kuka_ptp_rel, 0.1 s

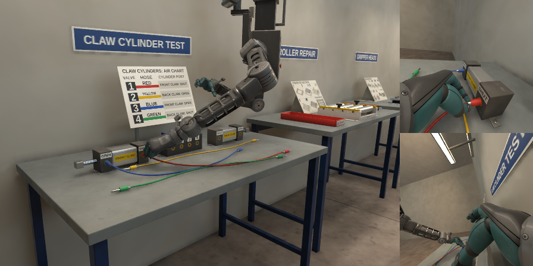R joints -1 15 -34 126 80 -49 -12, 299 118 288, -34 85 -41, 60 53 60, 96, tips 15 -12 123, 21 106 124, 4 106 125, -13 107 122. L joints -45 65 16 81 33 0 95, 416 681 46, 59 -32 -74, -53 -84 -7, 0, tips 12 -37 123, 16 -55 125, 6 -45 63, -10 -42 56. Torso joints 431. Base. Camera -114 1824 413, 25 -94 -21, -97 -26 1

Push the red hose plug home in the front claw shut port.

R: PTP_REL {A1 0.04, A2 0.02, A3 0.05, A4 -0.02, A5 0.05, A6 -0.03, A7 -0.01}
L: PTP_REL {A1 0.14, A2 -0.03, A3 -0.08, A4 0.01, A5 -0.02, A6 -0.05, A7 -0.02}
L: SET_thumb({thumb_x -0.7, thumb_y 14.1, thumb_z 4.1})
L: SET_index({index_x -2.3, index_y -14.8, index_z 4.9})
L: SET_middle({middle_x 0.0, middle_y 0.8, middle_z 4.9})
L: SET_ring({ring_x 0.0, ring_y 0.8, ring_z 3.0})
